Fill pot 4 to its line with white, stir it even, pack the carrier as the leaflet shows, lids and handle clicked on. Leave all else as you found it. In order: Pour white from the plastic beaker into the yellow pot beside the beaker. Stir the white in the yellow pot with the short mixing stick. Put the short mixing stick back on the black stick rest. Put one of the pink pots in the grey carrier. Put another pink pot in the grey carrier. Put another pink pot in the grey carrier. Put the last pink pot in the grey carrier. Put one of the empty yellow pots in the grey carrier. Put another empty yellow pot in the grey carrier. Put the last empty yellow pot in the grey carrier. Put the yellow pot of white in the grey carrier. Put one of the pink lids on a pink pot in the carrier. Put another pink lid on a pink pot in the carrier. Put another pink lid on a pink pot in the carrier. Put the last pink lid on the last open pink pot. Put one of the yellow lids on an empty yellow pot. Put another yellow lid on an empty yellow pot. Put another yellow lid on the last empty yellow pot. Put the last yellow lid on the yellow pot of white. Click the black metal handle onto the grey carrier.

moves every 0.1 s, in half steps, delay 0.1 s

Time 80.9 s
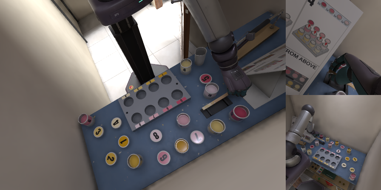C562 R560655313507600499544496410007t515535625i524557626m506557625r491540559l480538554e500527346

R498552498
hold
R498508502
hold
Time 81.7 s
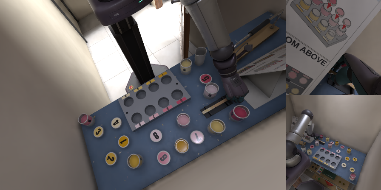C562 R561666312504600496543495410007t515535625i524557626m506557625r491540559l480538554e505537347

R494498499
hold
hold
hold
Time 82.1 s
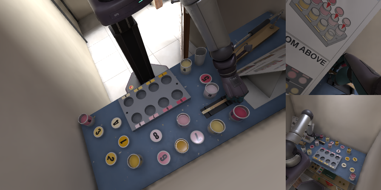C562 R560666312504600496543495410007t515535625i524557626m506557625r491540559l480538554e505537347

hold
R498498502
R498500502498500502500
R497504504
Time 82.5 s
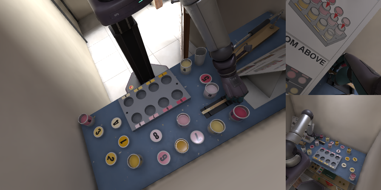C562 R560666311504600496543495410007t515535625i524557626m506557625r491540559l480538554e505537347

R498508502
R498510502
R498512502
R498510502
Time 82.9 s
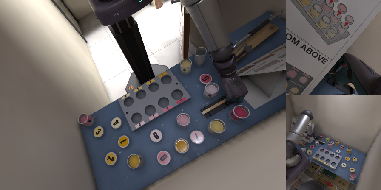C562 R560667312503600495543494410007t515535625i524557626m506557625r491540559l480538554e506538348

hold
hold
hold
hold
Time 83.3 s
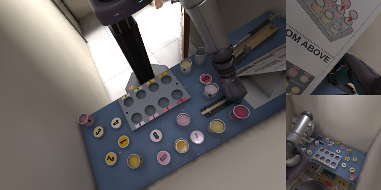C562 R560669312503600495543494410007t515535625i524557626m506557625r491540559l480538554e506540348

hold
Rt501511497i499495498m500495498l499500500
R498498502500500498500t500503500i500499500m500499500l499500500
Rt500499500i500502500m500502500l501500500
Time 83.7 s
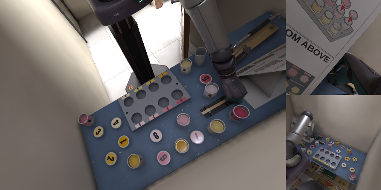C562 R560669312503600495543494410007t515535625i524557625m507557625r491540559l479538554e506540348

Rt500497500i500504500m500504500l501500500
Rt500494499i500507499m500506499r500500501l501500501
Rt500491499i500509500m500509500r500500503l500500503
Rt500494500m500506500r500500504
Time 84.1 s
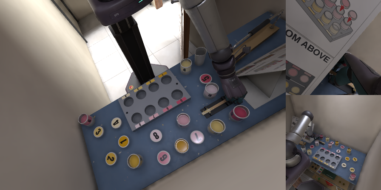C562 R560669312504600495543494410015t515531625i524561625m507561625r491540559l479538554e506540347

Rt500498500i499503500r500500502
Rr500500502l500500501
R498484500t500490500i500511500m500511500r500500502l500500501
R498458500t500478500i500523500m500523500
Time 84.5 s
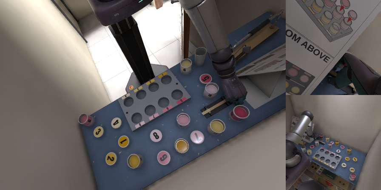C562 R560669312504600495543494410026t515526624i524567625m507567625r491540562l479538557e506540347

R498432489500488500500t500471500i500528500m500529500r499500502l500501501
R497420473500468502500
R498426453502446502500r500500502l500501501
R497442438503430505500
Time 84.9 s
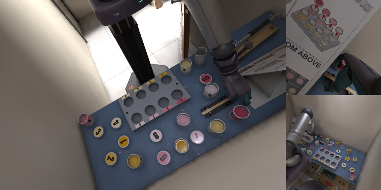C562 R561660310504600495549494413083t515498625i524596626m507596626r490540565l479539558e503532347

R496458430503420505500i500501500l500500501
R497466426503414505500
R494472430503420505500
R495476438503432505500
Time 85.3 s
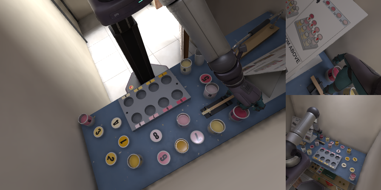C562 R561651299502600498582497443089t515495624i524598625m507599625r490540566l478539559e489529337

R494484456502452502500
R496490477500472500500e483528483
R496496491
hold
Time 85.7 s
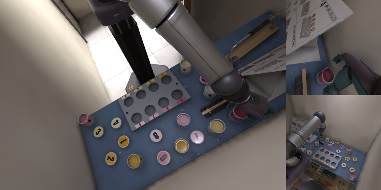C562 R560648290500600500596500472089t515495624i524598625m507599625r490540566l478539560e480535331

hold
hold
R496520501502502500500t500506500i500494500m500494500
R496542501t500502500i500499500m500499500
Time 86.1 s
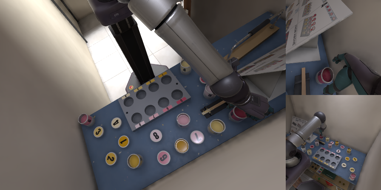C562 R560648290500600500597500474089t515495624i524598625m507599625r490540566l478539560e480535330

R496562501t500507501i500497501m500496500r500501499l501500499
R496562501t500504500i500496500m500495500r500501500l501500500
R496544501i500496500m500495500
Rm500495500
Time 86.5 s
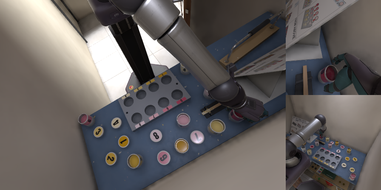C562 R560657290500600501596500473077t515502625i524594626m507593625r490540566l479539559e481543329

Rt500503500i500497500
Rt500504500i500498500m500497500r500500499
Rt500502500i500497500m500499500r499500500
Rt500504500i500499500m500497500
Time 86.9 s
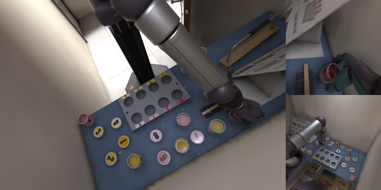C562 R560660290500600500596500473069t515505625i524590626m507588625r490541566l479539559e481545329

Ri500497500m500495500
R500498502i500496500m500495500
Rt500503500m500495500
Rt500503500i500496500m500495500
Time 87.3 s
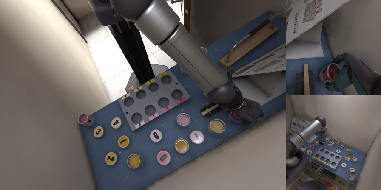C562 R560660290500600500596500473062t515508625i524586626m507584625r490540566l479539560e481545329

Rt500503500i500496500m500495500
Rt500503500i500496500m500495500
Rt500504500i500496500m500499500
Rt500499500i500495500
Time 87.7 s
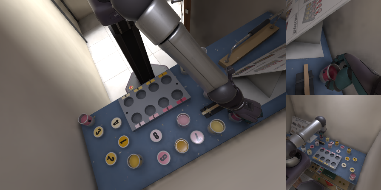C562 R560660290500600500596500473054t515511625i524582626m507579626r490540566l479539560e481546329

Ri500495500
Ri500495500
Rt500511499i500496499m500495499r500500499l500500499
Rt501523496i499491498m500490497r500500497l500500498
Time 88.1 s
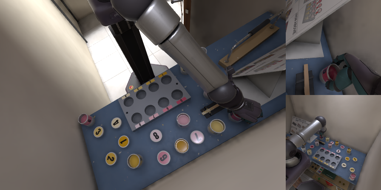C562 R560660290500600500596500473053t515510625i524577626m507579625r490540566l479539560e481546329

Rt502531493i499487497m499486496l501500497
Rt502529494r500500497
Rt502529494i498484497m499484496r500500497l501501497
R496496501498500500500i498483497
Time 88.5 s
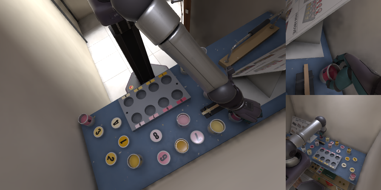C562 R560660290500600500596500473048t515514624i524577625m506577625r490540563l479539557e481546329

Rm500485496r500500497l500500498
Rt502530493i499484497r500501497l500500498
hold
Rr500501497l500501498
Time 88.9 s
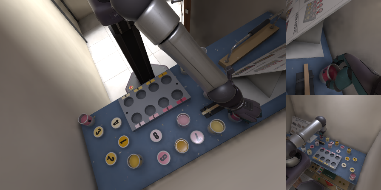C562 R560660290500600500596500473048t515513624i524576625m506576625r490540559l479540554e481545329

hold
hold
Rr500501499l500501499
hold
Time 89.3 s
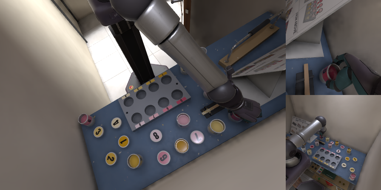C562 R560660290500600500596500473048t515513624i524576625m506576625r490541557l478541552e481545329

hold
hold
R498474502
R498452502
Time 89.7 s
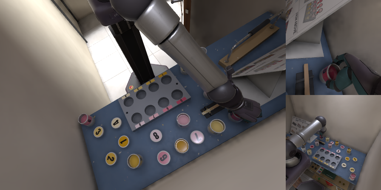C562 R560660290500600500596500473048t515513624i524576625m506576625r490542556l478541551e481545329

R494420501
R487400506
R467392516
R444400528
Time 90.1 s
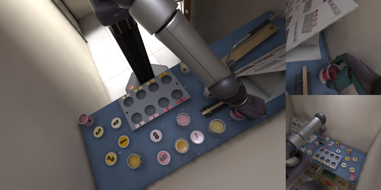C562 R559649291500600499596500473048t515513624i524576625m506576625r490542556l478541551e479535330

R417434542
R399468551
R390500559
R388518559
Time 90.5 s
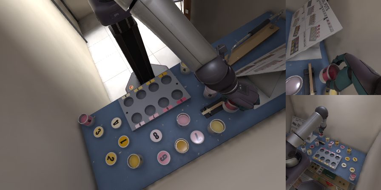C562 R548637297500600499596500473048t515514624i524576625m506576625r490542556l478541551e468520331

R388528559
R388530559
R388532559
R390532559
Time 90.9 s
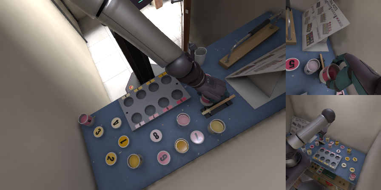C562 R528641306500600499596500473048t515514624i524576625m506576625r490542556l478541551e449520328

R392532558
R399528555
R414524547
R432518536
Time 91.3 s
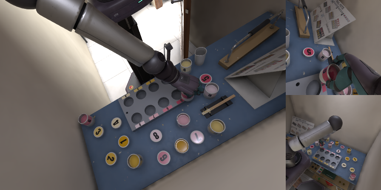C562 R510647316500600499596500473048t515514624i524576625m506576625r490542556l478541551e429524327

R459510523
hold
hold
hold
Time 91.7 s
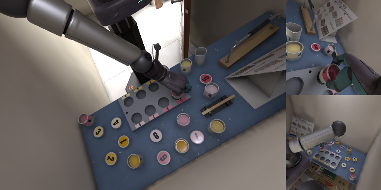C562 R501649321500600499596499473048t515514624i524576625m506576625r490542556l478541551e420527328

hold
hold
hold
R500500502
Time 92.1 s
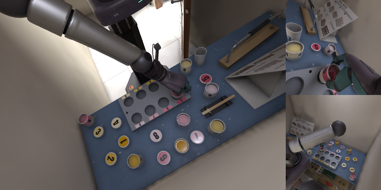C562 R501649321500600500596500473048t515514624i524576625m506576625r490542556l478541551e420527328

hold
R500502502
hold
hold
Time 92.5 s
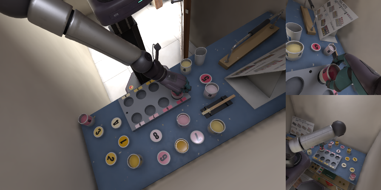C562 R501649321500600500596500473048t515514624i524576625m506576625r490542556l478541551e420527328

hold
hold
R497500504
R493504505
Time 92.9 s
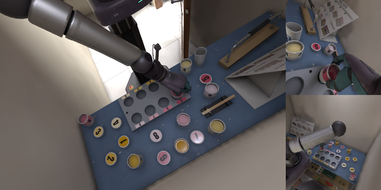C562 R501650321500600500596500473048t515514624i524576625m506576625r490542556l478541551e420527328

R493508505
R495510503
R498512502
R500512502
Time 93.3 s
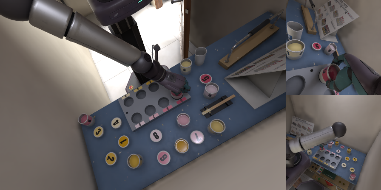C562 R500651321500600500596500473048t515514624i524576625m506576625r490542556l478541551e420529328

R500512502
R500512502
R500512500
R500512500
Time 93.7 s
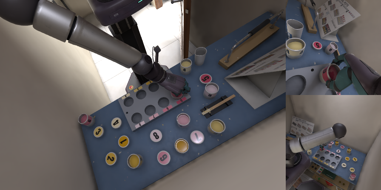C562 R500654321500600500596500473048t515514624i524576625m506576625r490542556l478541551e419531327

R500512502
R497514504
R498512502
R498512502
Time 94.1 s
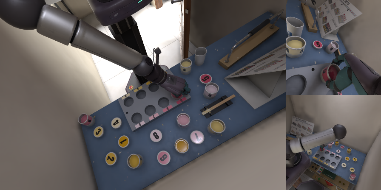C562 R500656321500600500596500473048t515514624i524576625m506576625r490542556l478541551e419534327

R500510502
hold
hold
hold
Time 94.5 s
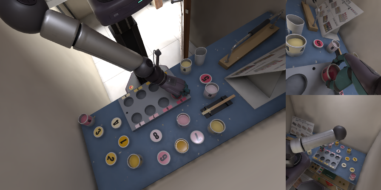C562 R500658321500600500596500473048t515514624i524576625m506576625r490542556l478541551e419536326

Rt501521496i498489498m500490497r500501500
R500496502t500506500i499497500m500497500r500501500
Rt500499500i500501500m500501500r500499500
Rt500497500i501503500m500503500r500499500
